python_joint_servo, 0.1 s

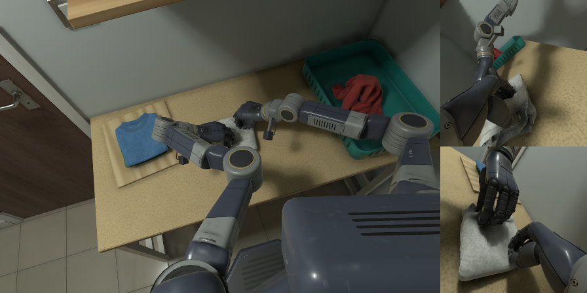R joints 33 69 -95 75 78 -31 -9, 594 -32 826, 13 16 -98, 63 75 21, 1, tips 16 42 122, 21 56 124, 4 60 125, -13 59 122, -27 60 110. L joints -30 74 99 62 -38 -108 -126, 531 64 835, -1 -28 -96, 4 96 -28, 36, tips 15 -21 124, 21 -72 125, 4 -72 125, -13 -73 122, -28 -75 109. Torso joints 536. Base. Camera 86 115 1687, 46 -4 -88, -26 -96 -9
right.servo_j([0.578, 1.212, -1.662, 1.313, 1.367, -0.548, -0.163])
right.gripper.move(0.001)
right.move_thumb(0.016, 0.042, 0.122)
right.move_index(0.021, 0.056, 0.124)
right.move_middle(0.004, 0.060, 0.125)
right.move_ring(-0.013, 0.059, 0.122)
right.move_little(-0.027, 0.060, 0.110)
left.servo_j([-0.520, 1.300, 1.731, 1.082, -0.662, -1.881, -2.198])
left.gripper.move(0.036)
left.move_thumb(0.015, -0.021, 0.124)
left.move_index(0.021, -0.072, 0.125)
left.move_middle(0.004, -0.072, 0.125)
left.move_ring(-0.013, -0.073, 0.122)
left.move_little(-0.028, -0.075, 0.109)
torso.move(0.536)
base.move(0.000, 0.000, 0.000)

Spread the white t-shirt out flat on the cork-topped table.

right.servo_j([0.578, 1.199, -1.666, 1.304, 1.363, -0.540, -0.174])
right.gripper.move(0.000)
right.move_thumb(0.016, 0.046, 0.121)
right.move_index(0.021, 0.055, 0.124)
right.move_middle(0.004, 0.059, 0.124)
right.move_ring(-0.013, 0.056, 0.122)
right.move_little(-0.027, 0.058, 0.110)
left.servo_j([-0.516, 1.295, 1.732, 1.074, -0.659, -1.876, -2.199])
left.move_ring(-0.013, -0.072, 0.122)
left.move_little(-0.028, -0.074, 0.109)
